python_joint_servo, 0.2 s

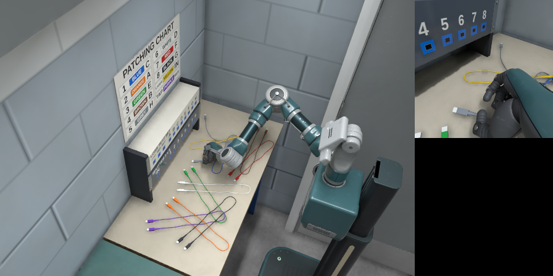R joints 105 31 -120 112 -132 91 -14, 593 -123 26, 53 11 -84, 34 -94 9, 6, tips 18 32 106, 18 63 108, 7 43 74, -10 40 66, -22 39 59. Torso joints 540. Base. Camera 166 935 1345, 25 -65 -72, -92 -40 4
arm.servo_j([1.833, 0.548, -2.095, 1.954, -2.305, 1.593, -0.238])
arm.gripper.move(0.006)
arm.move_thumb(0.018, 0.032, 0.106)
arm.move_index(0.018, 0.063, 0.108)
arm.move_middle(0.007, 0.043, 0.074)
arm.move_ring(-0.010, 0.040, 0.066)
arm.move_little(-0.022, 0.039, 0.059)
torso.move(0.540)
base.move(0.000, 0.000, 0.000)

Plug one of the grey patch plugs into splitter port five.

arm.servo_j([1.830, 0.544, -2.097, 1.945, -2.313, 1.583, -0.244])
arm.gripper.move(0.007)
arm.move_thumb(0.018, 0.031, 0.107)
arm.move_middle(0.007, 0.043, 0.073)
arm.move_little(-0.021, 0.039, 0.059)
